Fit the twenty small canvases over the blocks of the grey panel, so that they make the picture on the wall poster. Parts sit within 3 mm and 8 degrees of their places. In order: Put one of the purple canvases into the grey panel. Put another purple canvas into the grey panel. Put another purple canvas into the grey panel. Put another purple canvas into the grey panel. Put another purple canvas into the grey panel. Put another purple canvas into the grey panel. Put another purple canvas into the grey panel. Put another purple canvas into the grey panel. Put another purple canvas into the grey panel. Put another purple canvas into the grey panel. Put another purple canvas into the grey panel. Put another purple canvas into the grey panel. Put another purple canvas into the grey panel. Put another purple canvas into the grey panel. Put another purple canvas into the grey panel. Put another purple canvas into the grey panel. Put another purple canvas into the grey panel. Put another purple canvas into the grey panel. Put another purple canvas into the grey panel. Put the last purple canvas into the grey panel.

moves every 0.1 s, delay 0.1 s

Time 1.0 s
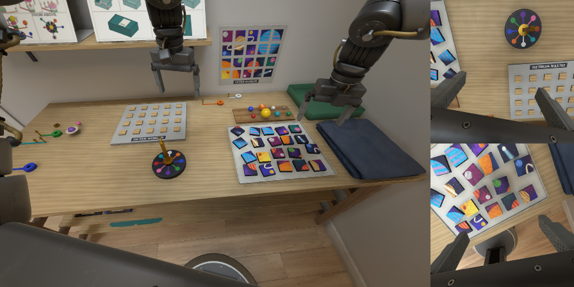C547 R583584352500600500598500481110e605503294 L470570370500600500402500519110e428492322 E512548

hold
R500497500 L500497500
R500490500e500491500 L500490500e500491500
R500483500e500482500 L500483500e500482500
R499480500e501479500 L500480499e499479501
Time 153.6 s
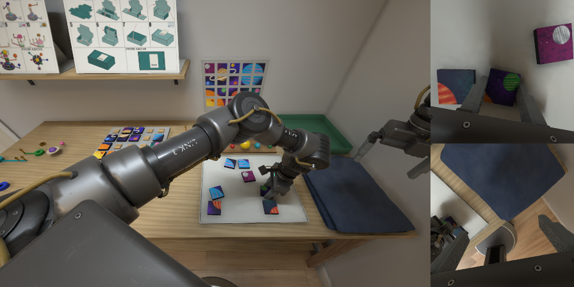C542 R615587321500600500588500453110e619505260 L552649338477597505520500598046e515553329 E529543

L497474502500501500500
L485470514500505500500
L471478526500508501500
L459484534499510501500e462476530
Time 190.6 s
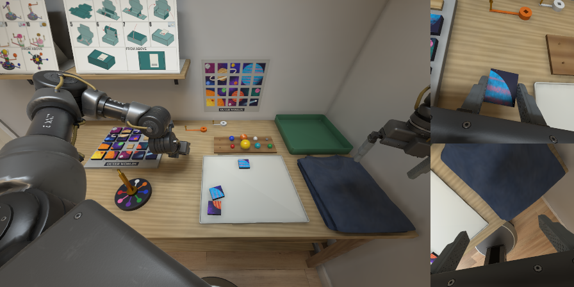C542 R615587321500600500588500453110e620505260 L459631384509577563599500485045e400547348 E529543

L450500536501496500500
L452502539501496500500
L455504541500497500500
L458505545500496500500
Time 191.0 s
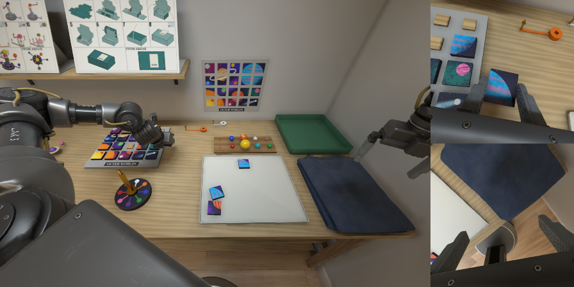C542 R615587321500600500588500453110e620505260 L441631396506577564600500490045e381552335 E529543

L463507548500496500500
L467510551500496500500e510501510
L474512553501496500500e519500518
L479513554501496501500
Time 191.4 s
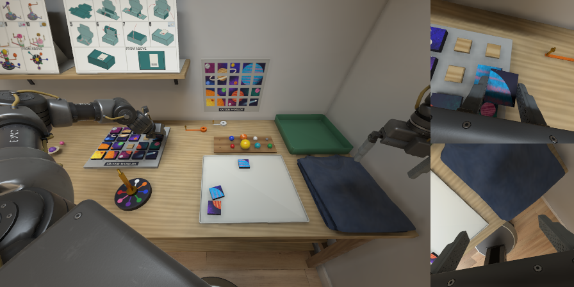C542 R615586321500600500588500453110e619505260 L425634415503577564600500496045e380553334 E529543

L488513549500496501500
L496512540500496500500
L501507523
hold
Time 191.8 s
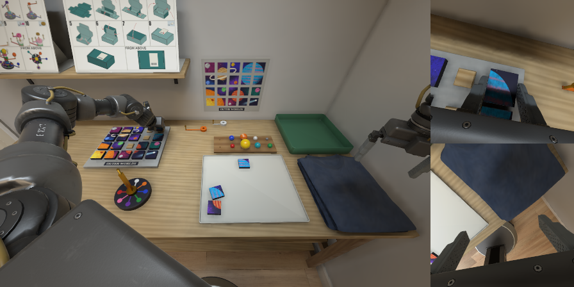C542 R615586321500600500588500453110e619505259 L419639434499577564600500501045e391554343 E529543

hold
hold
hold
hold
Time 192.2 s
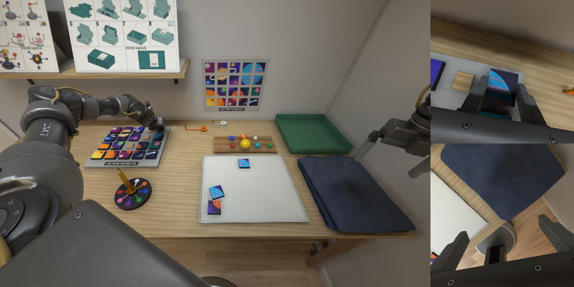C542 R615586321500600500588500453110e619505260 L419639437499576564600500502045e393555344 E529543

hold
L502500500
hold
hold
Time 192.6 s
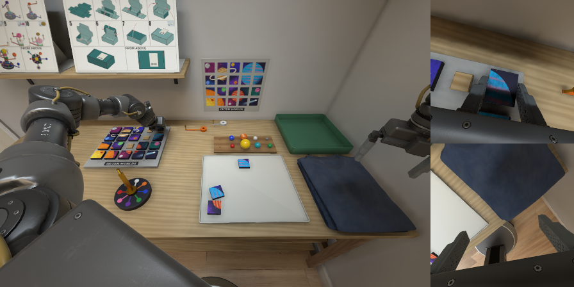C542 R615586321500600500588500453110e619505260 L419639437499577564600500502045e393555344 E529543

hold
L500502500
L499505500
L499507500500501500500
L500508500
